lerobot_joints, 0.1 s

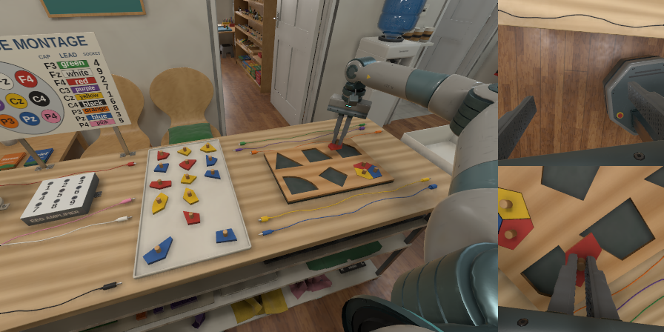R joints 100 72 -103 72 -85 88 -122, 566 -674 86, -1 1 -100, 86 51 0, 12. L joints -5 120 12 130 117 -76 41, 390 410 228, 0 0 -100, 0 -100 0, 128. Torso joints 623. Base. Head -29 41. Camera 127 -42 557, 66 -36 -66, -48 -88 0
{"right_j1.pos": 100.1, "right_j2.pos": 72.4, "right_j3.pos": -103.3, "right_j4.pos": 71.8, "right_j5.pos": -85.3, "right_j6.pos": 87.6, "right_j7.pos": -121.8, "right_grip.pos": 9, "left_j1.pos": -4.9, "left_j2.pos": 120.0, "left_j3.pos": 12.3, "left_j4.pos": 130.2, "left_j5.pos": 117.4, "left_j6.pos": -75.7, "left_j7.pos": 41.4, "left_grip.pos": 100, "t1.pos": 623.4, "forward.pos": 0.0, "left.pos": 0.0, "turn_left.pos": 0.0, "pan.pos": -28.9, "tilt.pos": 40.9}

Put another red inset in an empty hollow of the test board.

{"right_j1.pos": 96.7, "right_j2.pos": 69.3, "right_j3.pos": -102.8, "right_j4.pos": 58.5, "right_j5.pos": -84.6, "right_j6.pos": 85.7, "right_j7.pos": -136.1, "right_grip.pos": 5, "left_j1.pos": -4.9, "left_j2.pos": 120.1, "left_j3.pos": 12.3, "left_j4.pos": 130.2, "left_j5.pos": 117.4, "left_j6.pos": -75.8, "left_j7.pos": 41.4, "left_grip.pos": 100, "t1.pos": 623.4, "forward.pos": 0.0, "left.pos": -0.2, "turn_left.pos": 0.0, "pan.pos": -28.9, "tilt.pos": 40.9}
